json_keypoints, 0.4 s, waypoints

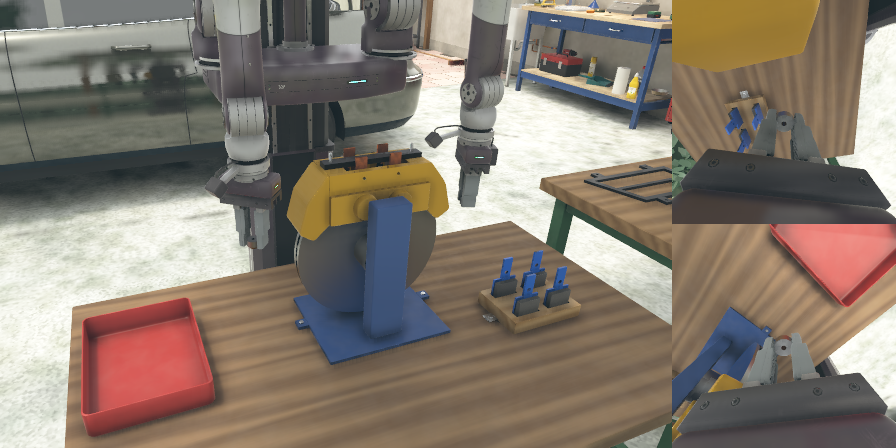R 377 -223 921, 0 0 -100, -61 -79 0, 23. L 363 236 923, 0 0 -100, -93 37 0, 23. Base. Camera 1196 -398 1377, -82 33 -46, 37 93 1
{"right": {"points": [376.5, -223.3, 1040.8, 390.3, -206.1, 920.8, 363.8, -240.1, 920.7]}, "left": {"points": [362.9, 235.5, 1043.0, 342.9, 243.4, 922.9, 383.0, 227.6, 923.0]}, "base": [0.0, 0.0, 0.000]}

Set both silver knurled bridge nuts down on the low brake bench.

{"right": {"points": [376.9, -238.0, 936.0, 385.2, -230.6, 816.1, 371.2, -244.9, 815.9]}, "left": {"points": [361.0, 251.3, 937.5, 355.5, 259.7, 817.5, 368.1, 244.1, 817.5]}}
